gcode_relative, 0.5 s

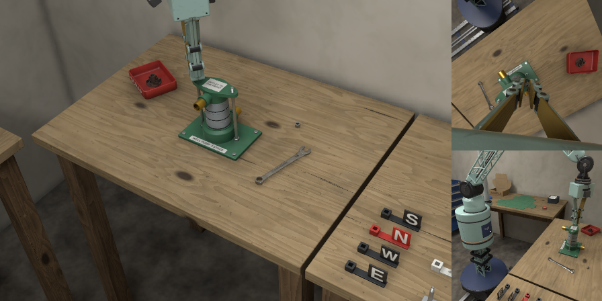R 860 62 186, 0 0 -100, 65 76 0, 12. Camera -50 -753 997, 58 48 -66, 58 -81 -8

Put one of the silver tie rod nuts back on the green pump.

G91 G1 X0.0 Y-0.1 Z0.0 A0.0 B0.0 C-44.0 S0.3
